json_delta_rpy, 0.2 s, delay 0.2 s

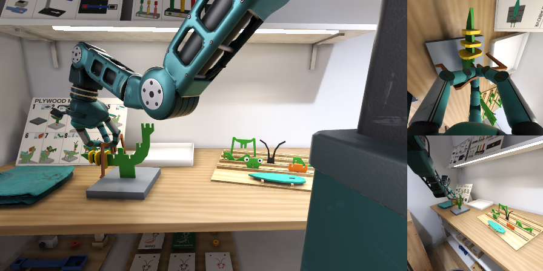R 482 359 906, 47 -19 -86, 59 -66 47, 1, tips 0 -7 151, 6 3 151, -12 7 153. Base. Camera -142 180 1073, 95 -18 -24, -19 -98 0

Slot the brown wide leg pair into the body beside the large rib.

{"arm": {"position": {"x": 0.2, "y": 1.0, "z": -1.9}, "rotation": {"roll": 0.3, "pitch": 0.5, "yaw": 0.4}, "grip": 0.05}}
